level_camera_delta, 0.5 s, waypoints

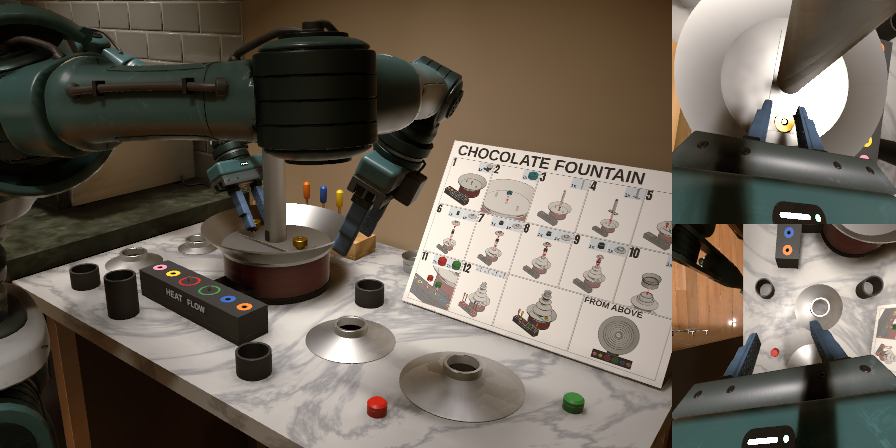R 27 276 763, -38 91 17, 42 1 91, 70. L -144 379 1122, 39 84 -37, -69 0 -73, 33. Base. Camera 487, 0 32 95, 100 -1 0

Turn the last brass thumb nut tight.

R500500501 L489500495500500500499 B500500500
